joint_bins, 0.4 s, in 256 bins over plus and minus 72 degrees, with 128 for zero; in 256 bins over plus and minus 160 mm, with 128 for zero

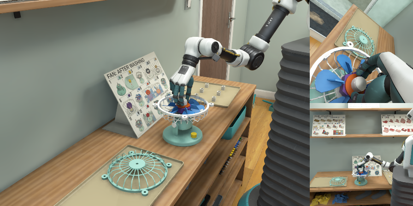R joints 20 15 94 23 -77 -13, 540 -297 168, 0 -1 -100, 97 24 0, 35, tips 15 22 124, 24 72 125, 7 72 125, -10 40 66, -22 39 60. Torso joints 455. Base. Camera 1281 449 627, -57 -71 -41, -78 63 -2

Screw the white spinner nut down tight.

152 136 93 172 100 45 94 128 128 128 128 128 128 128 128 128 128 128 128 128 128 128 128 128 128 128
